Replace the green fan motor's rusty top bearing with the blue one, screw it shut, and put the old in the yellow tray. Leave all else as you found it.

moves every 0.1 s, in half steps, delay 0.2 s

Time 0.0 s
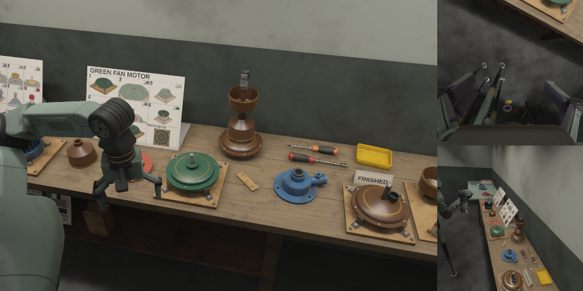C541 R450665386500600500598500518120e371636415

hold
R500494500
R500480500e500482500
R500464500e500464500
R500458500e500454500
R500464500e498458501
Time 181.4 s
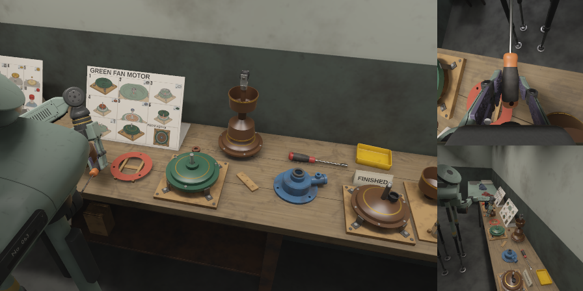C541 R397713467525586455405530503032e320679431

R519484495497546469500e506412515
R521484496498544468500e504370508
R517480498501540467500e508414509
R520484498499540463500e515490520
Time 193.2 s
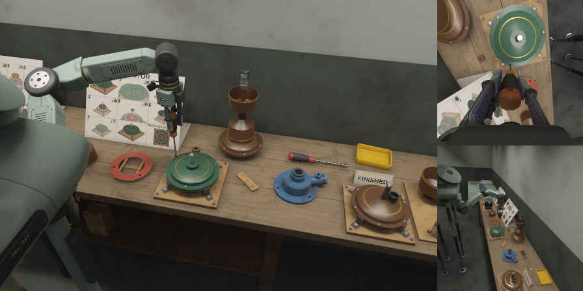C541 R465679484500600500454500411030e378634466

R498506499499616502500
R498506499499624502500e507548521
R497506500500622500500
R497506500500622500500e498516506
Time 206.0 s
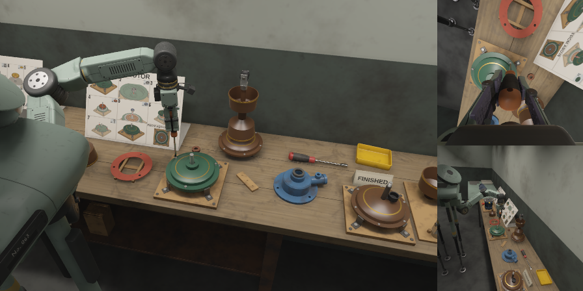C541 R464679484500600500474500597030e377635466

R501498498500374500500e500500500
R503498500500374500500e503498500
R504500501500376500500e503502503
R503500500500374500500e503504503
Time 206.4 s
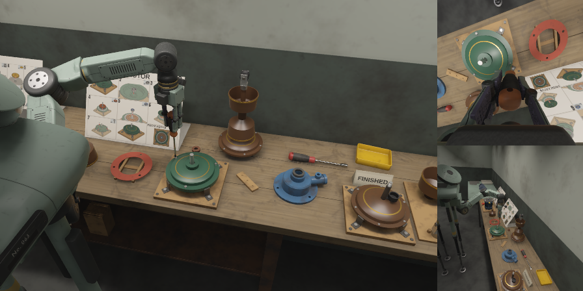C541 R464679483500600500408500540030e378634466

R503500500502374501500e502500501
R502502501502378501500e503500500
R502506501500384500500e500500500
R502510501500402500500
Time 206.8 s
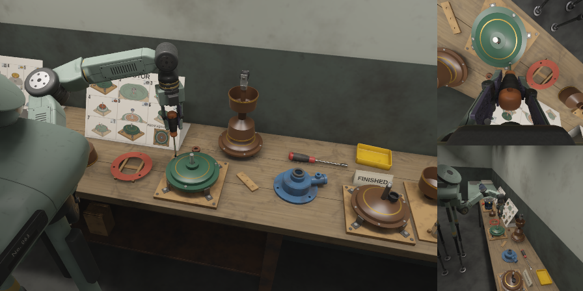C541 R465679484500600500411500454030e378635466

R500508500500482500500
R498504499500564500500
R498504499500608500500
R498504499497618500500
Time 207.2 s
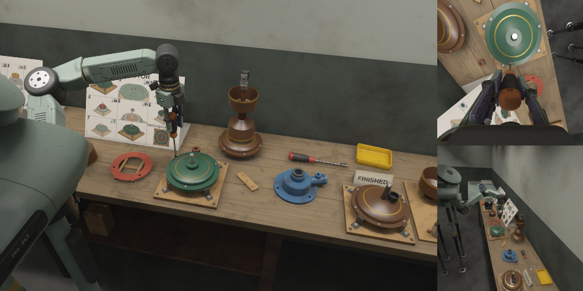C541 R465680484500600500436500423030e378634466

R498504499497620500500
R498504499500618500500
R497504500500622500500e500526510
R496504502497618500500e496506502
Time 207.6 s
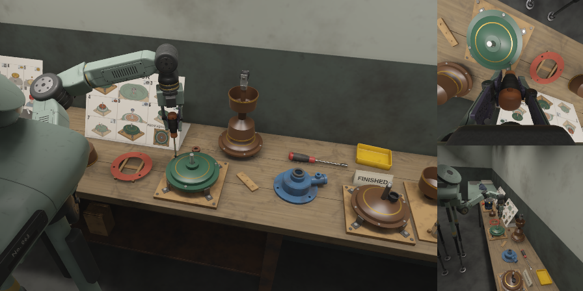C541 R465680483500600500400500495030e379641469

R496504502497618500500
R497504500500620500500e496502499
R499504502499620502500e500502500
R497504503499620502500e498498499
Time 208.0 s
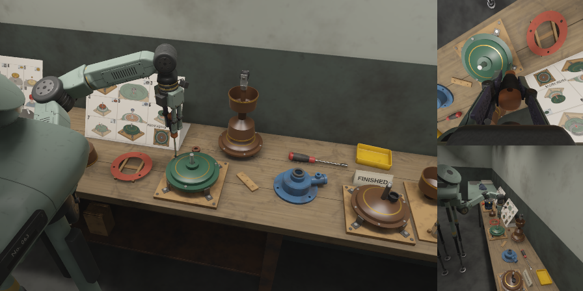C541 R464680483500600500429500570030e379644470

R497504503499620502500e500500500
R497504503500620500500e499506502
R499504504500622500500e500500500
R500504503499618502500e500500500
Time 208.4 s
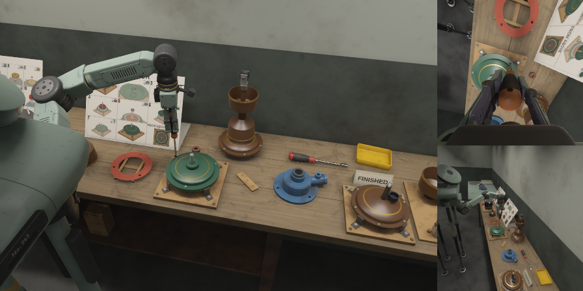C541 R464680484500600500505500600030e378644470

R502504504500620500500e500492497
R500504503502618501500
R502504504500622500500e503498500
R503504503500620500500
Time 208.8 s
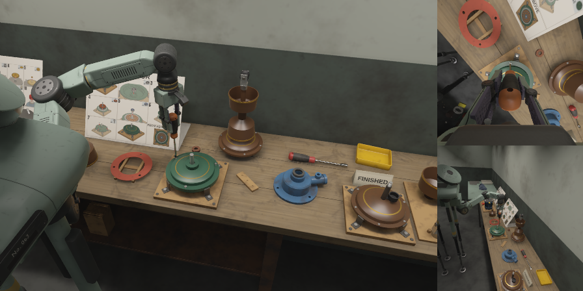C541 R464680484500600500577500564030e378643470

R502504501500618500500e501496498
R503504500500618500500e501494498
R503504500500618500500e502502501
R503504500500614500500e500498500
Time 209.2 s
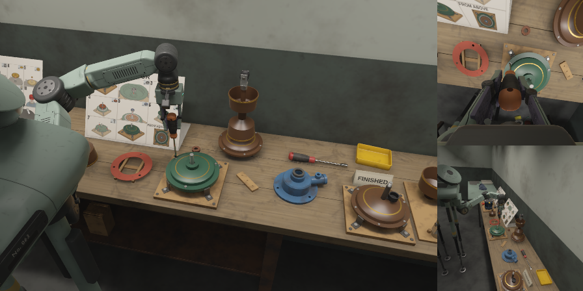C541 R465680485500600500599500485030e379644470

R502504501500572500500
R500504500500528500500
hold
hold
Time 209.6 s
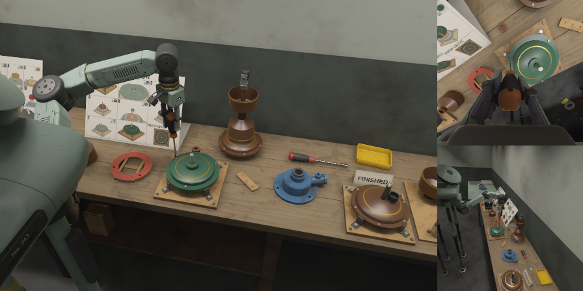C541 R465680484500600500571500429030e379643470

R500498500500482500500
R500492500500458500500
R499492502500424500500
R497494500501394498500e492458481
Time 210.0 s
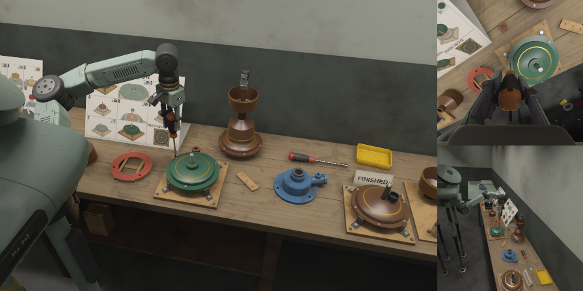C541 R465680484500600500576500435030e379643470

R497498500501378498500
R497498500500376500500e494478488
R497498500500374500500e498492496
R498500499500374500500e499504502
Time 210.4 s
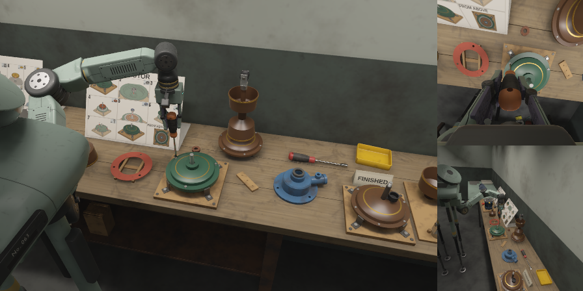C541 R465679485500600500600500504030e378635466

R497500497500378500500e498494496
R498500496500376500500e498500499
R500498497500376500500e500500500
R500500497500376500500e500500500
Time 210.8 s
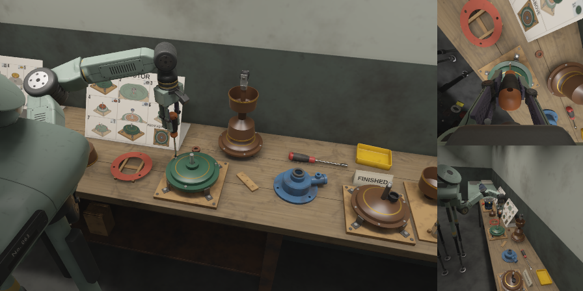C541 R464679484500600500559500581030e377634466

R500500497500376500500e500504503
R500500497500376500500e500500500
R503500497500374500500e503504503
R501500498500374500500e503494497
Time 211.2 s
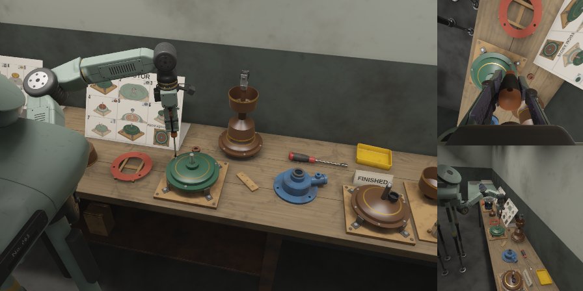C541 R464679484500600500474500597030e377635466

R503498500500372500500e503502503
R503498500500372500500e503498500
R503500500500378500500e503502503
R503500500502374501500e503504503
